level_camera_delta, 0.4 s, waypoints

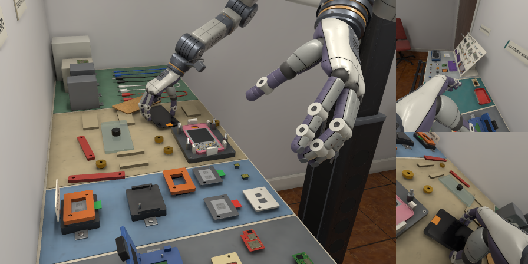R -107 464 1017, -2 100 -2, -88 -3 -47, 67, tips 15 6 124, 24 87 125, 6 87 125, -10 41 58, -21 40 53. L 97 174 382, -70 70 -14, -33 -13 94, 96, tips 15 12 123, 21 -106 124, 4 -106 125, -13 -107 122, -28 -104 102. Base. Camera 480, 1 46 89, 100 -3 0

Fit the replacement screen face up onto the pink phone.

R505475495500499500485t500512500i500494500m500494500r500501498l500501498 L500500500 B500500500
